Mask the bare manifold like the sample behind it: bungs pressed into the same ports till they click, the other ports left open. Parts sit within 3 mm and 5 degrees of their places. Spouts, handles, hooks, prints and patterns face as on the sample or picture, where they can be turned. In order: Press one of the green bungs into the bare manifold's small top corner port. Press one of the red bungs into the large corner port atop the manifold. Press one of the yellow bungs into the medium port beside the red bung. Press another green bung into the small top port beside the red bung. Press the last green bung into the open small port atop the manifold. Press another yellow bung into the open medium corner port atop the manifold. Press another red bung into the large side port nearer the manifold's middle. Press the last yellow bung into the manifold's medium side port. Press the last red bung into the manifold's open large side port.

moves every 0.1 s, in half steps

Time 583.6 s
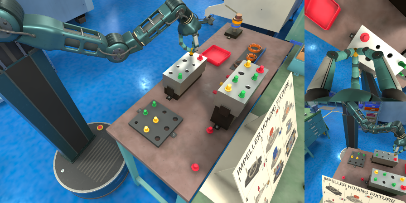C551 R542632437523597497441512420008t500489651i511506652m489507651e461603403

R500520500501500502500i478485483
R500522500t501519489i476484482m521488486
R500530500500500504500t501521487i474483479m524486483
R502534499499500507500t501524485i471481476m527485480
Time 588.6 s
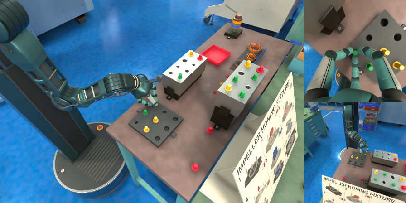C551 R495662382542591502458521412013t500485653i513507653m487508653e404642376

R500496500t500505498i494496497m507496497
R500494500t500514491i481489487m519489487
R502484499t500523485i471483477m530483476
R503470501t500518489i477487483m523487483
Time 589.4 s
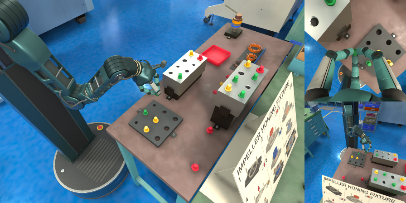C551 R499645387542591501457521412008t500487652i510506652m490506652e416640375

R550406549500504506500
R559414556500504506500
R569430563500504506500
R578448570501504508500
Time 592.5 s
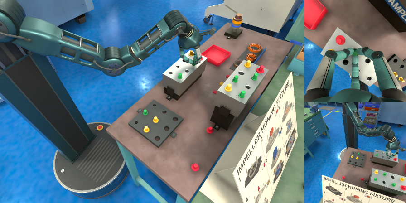C551 R542634418528596499448514416008t500487651i510506652m490506651e459610392

R502540499499500509500t500525485i470481474m529483476
R502544499499500509500t500525484m530483475
hold
R502534499i470483476
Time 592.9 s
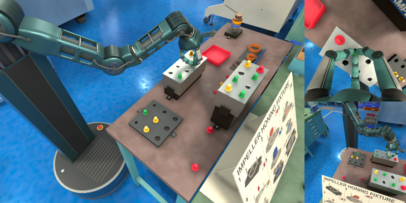C551 R542636418525597499448513416007t500487651i510506651m490506651e460609392

hold
hold
R502524499
R502512499t500519489i476486483m523487483
R502508499t500507497i491495495m509495495
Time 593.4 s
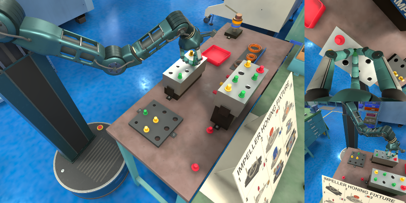C551 R542636418524597499448512416008t500487651i510506651m490506651e460609392

R502502499t500499500i500500501m501500500
R500498500t500499500i501500500m499500500
R500494500t500499499i501501499
R496482500t500499499i501501499m499501499
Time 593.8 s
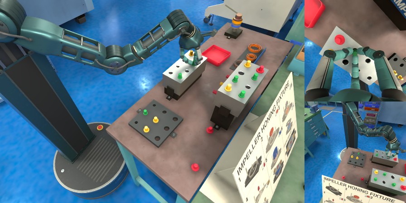C551 R542635418523597499448511416013t500484651i513507651m488507652e460609392

R490470497t500498499i502501499m498501499
R473462487501500497500t500498500
R454466473500500496500t500498501i503502501m497502501
R432478456499502492500t500498501i503502501m497502501
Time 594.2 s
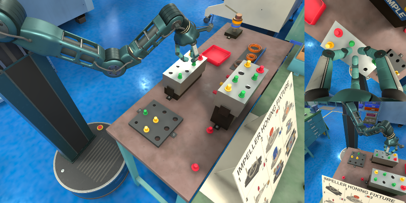C551 R535628414526597499448513416018t500482651i515509651m485508651e459611391

R416490443498502490500t500498501i503502501m497502501
R406504435500504489500i502501501
R404516429500504489500
R406530428498504490500
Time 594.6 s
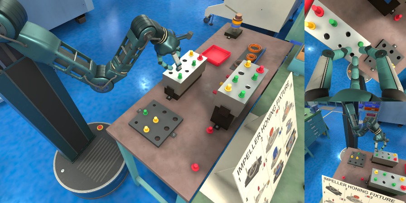C551 R516629401534594498447518417022t500481652i517510652m483510652e446625384

R408540429497504493500
R414550432497504493500
R416556433500504494500
R419558434500506494500
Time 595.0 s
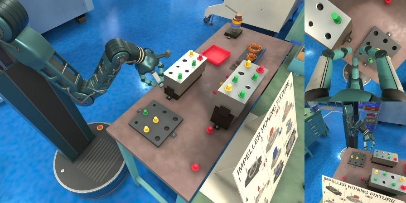C551 R501637389539592497446520418023t500481652i517510652m483510652e425637377

R422560435498506496500
R425562438
R433560443499502498500
R451550455499502498500
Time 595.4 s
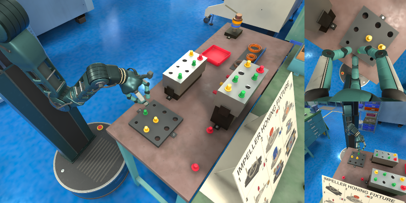C551 R484651374542591495445522420023t500481652i517510652m483510652e402643376

R468540470
R488528486
R500518496
R506510498
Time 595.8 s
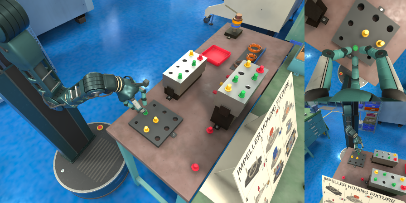C551 R482656371542591495444521420023t500481652i517510652m483510652e395643377

hold
hold
hold
R504510500500502500500
R508518499
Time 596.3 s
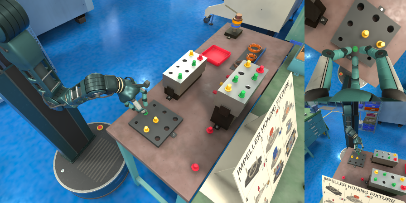C551 R483658371542591494444521420023t500481652i517510652m483510652e395643378

R510524498
R512524497t500502500i498499500m502499500
R508518499t500504500i496498500m504498500
R506510500i496498500
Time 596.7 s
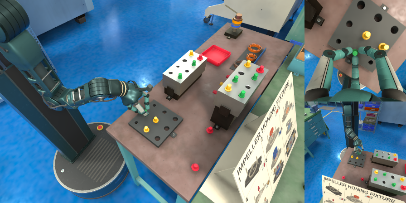C551 R485662371542591494444521420017t500483652i515509652m485508652e395643378

Rt500504500i496498500m504498500
Rt500504500i496498500m504498500
R500498500t500504500i496497500m499500500
R500494500t500501500i499499499m501499499
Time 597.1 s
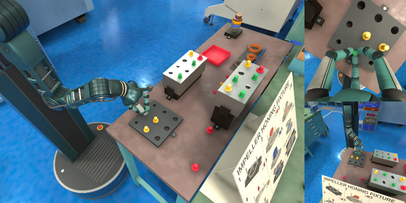C551 R485662371542591494444521420013t500486653i512507653m486508653e395643378

R500482500t500510495i487492492m514492492
R501470502t500517490i477487484m524486484
R507460508t500518489i477487484m524486484
R514454518500502500500
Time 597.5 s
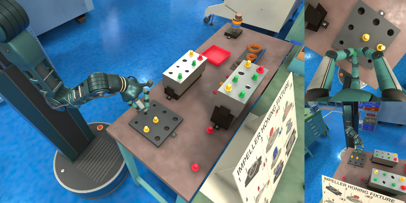C551 R486655372542591494443521420008t500488651i511506652m489506651e398643377

R524446531m522487485
R533440543501502502500
R542436554502502504500
R549434562503504503500
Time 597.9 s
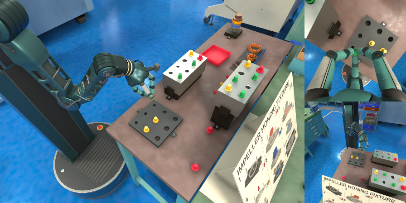C551 R492644380541591494442521421008t500488651i511506652m489506651e411641376

R555436571503504503500
R559438575502504506500
R563444580500504506500
R565454579501504508500
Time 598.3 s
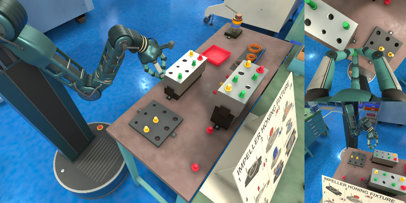C551 R505631397537593493438519424008t500488651i511506652m489506651e431634382

R562466578503504507500
R561474575503504507500t500518489i476486482m523486483
R555484566501502508500t500521487i474485479m526485480
R547492556500502506500t500523485i471483476m529483477
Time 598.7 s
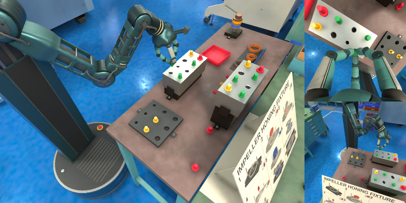C551 R517626412530595493435515425008t500488651i510506651m489506651e445624391

R536502541502502504500t500524484i470483475m530482475
R523508525502502504500
R513510510t500519489i476486483m524486483
R505510502500500500500t500517491i479487485m521487485
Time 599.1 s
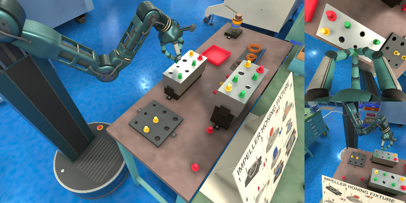C551 R522628417527596494434514426008t500488651i510506651m489506651e449621394

hold
R500504500
hold
hold
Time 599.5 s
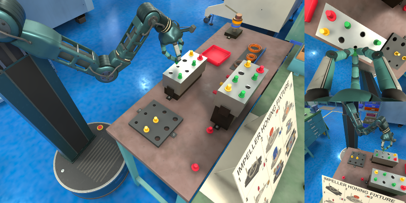C551 R522629417528596493434514426008t500487652i510506651m489506651e448621394

hold
R503500497502500499500
R507504495
R509508496
R506510500503500501500
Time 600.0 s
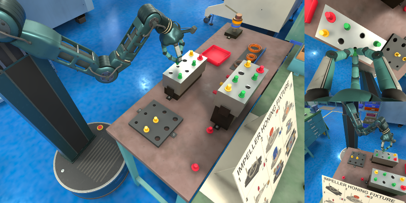C551 R523629416528596494434515426008t500487652i510506651m489506651e448621394

R504510498
R502512499
R502514499
R500516500
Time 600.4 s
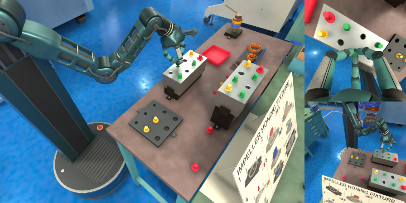C551 R524632416527596495434515426008t500487652i510506651m489506651e448622393

R500520500
R500522500501500502500
R500530500500500506500t500520487i476486482m524485482
R502534499501500508500t500523485i473484479m527484479
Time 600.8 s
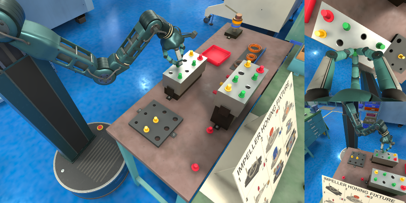C551 R524634416528596496434516426008t500487651i510506651m489506651e447623393

R501540497499500509500t500525484i471482476m529482476
R501544497499500509500t500524485i470483476
R502542499499500509500
hold
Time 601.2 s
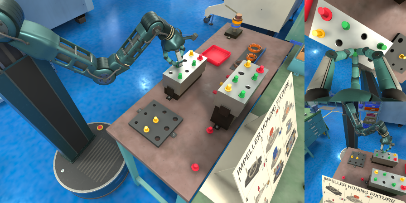C551 R524636416525597496434515426007t500488651i510506651m490506651e447622392

hold
R502524499
R501512497t500518489i476486483m523487483
R501506497t500506497i491495496m509495496
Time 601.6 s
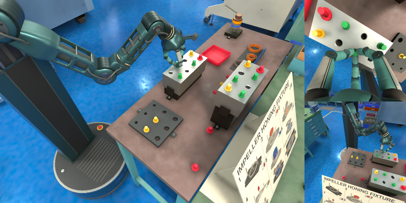C551 R524635416524597496434514426007t500488651i510506651m490506651e448622392

R501502497t500499500i500500501m500500501
R499498498t500499500i501500500m499500500
R497494499t500499499i501501499m499500499
R496482502t500499499i501501499m499501499
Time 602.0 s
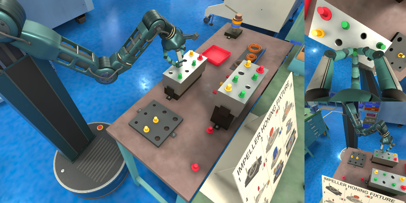C551 R523635416523597496433512426013t500484651i512507652m488507652e448622392

R494470500t500499499i502501499m498501499
R486466493501500497500t500499500i502501500
R482472482500498496500t500498501i503502501m497502501
R476484469499498492500t500497501i503502501
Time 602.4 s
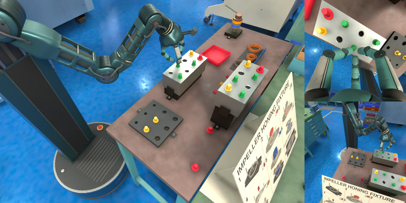C551 R521629415524597496434514426016t500484651i514508651m486508651e449621392

R471494456500498489500t500497501i503502501m497502501
R463508442500498489500t500498501m498501501
R459516432500496489500
R456528423497496488500
